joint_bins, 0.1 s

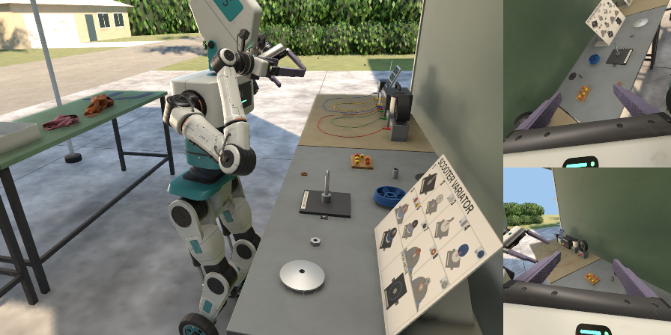R joints 69 22 -15 142 -106 86 44, 334 9 460, 44 88 -17, 87 -46 -17, 128. L joints 116 132 -43 138 -42 89 -26, 219 349 374, 77 -29 -56, -56 -73 -39, 128. Torso joints 369. Base. Camera 781 -1136 625, -43 81 -40, 89 45 -3

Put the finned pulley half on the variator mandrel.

122 137 134 127 137 133 127 255 128 128 128 128 128 128 128 255 128 128 128 128
